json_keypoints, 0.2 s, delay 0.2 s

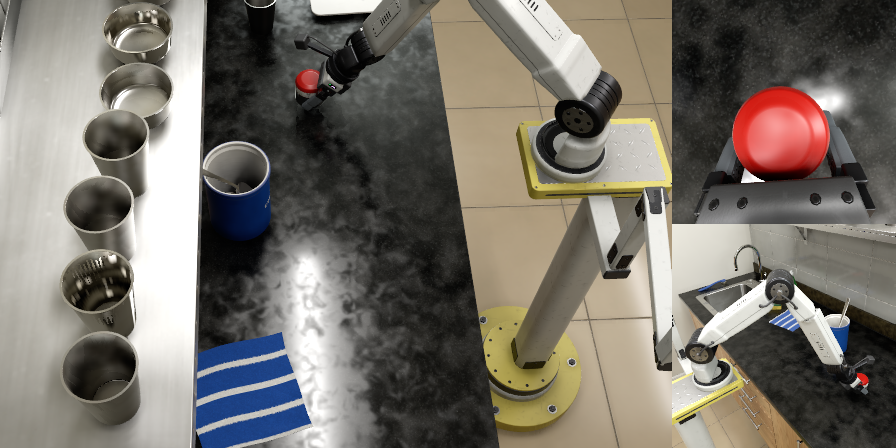R 569 -272 50, 58 -11 -81, -19 -98 0, 61. Camera 639 956 1476, -6 -53 -84, -100 6 4
{"arm": {"points": [499.4, -258.6, 146.6, 576.5, -232.4, 49.6, 560.9, -311.7, 49.4]}}

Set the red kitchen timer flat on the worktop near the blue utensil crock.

{"arm": {"points": [497.2, -227.1, 152.1, 570.0, -196.1, 55.2, 565.7, -266.8, 55.3]}}
